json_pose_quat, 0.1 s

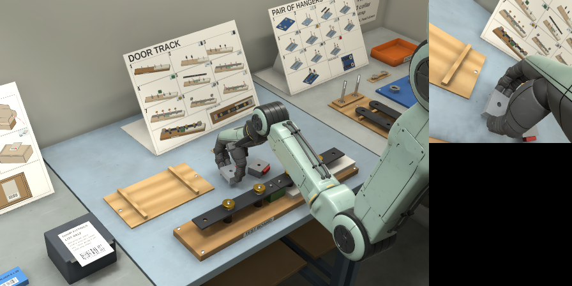R 638 26 894, 0 0 -100, 100 1 0, 47, tips 19 23 148, 31 89 150, 8 90 149, -13 48 74. Base. Camera -367 664 1812, 71 -41 -57, -48 -88 4
{"arm": {"position": [0.638, 0.026, 0.894], "rotation": [0.002, 0.704, 0.710, 0.000], "gripper": 0.047, "thumb": [0.019, 0.023, 0.148], "index": [0.031, 0.089, 0.150], "middle": [0.008, 0.090, 0.149], "ring": [-0.013, 0.048, 0.074]}, "base": [0.000, 0.000, 0.000]}

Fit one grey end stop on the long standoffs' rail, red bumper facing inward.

{"arm": {"position": [0.615, 0.049, 0.925], "rotation": [0.002, 0.695, 0.719, 0.000], "gripper": 0.032, "thumb": [0.020, 0.041, 0.145], "index": [0.029, 0.078, 0.148], "middle": [0.008, 0.081, 0.147], "ring": [-0.013, 0.049, 0.071]}}
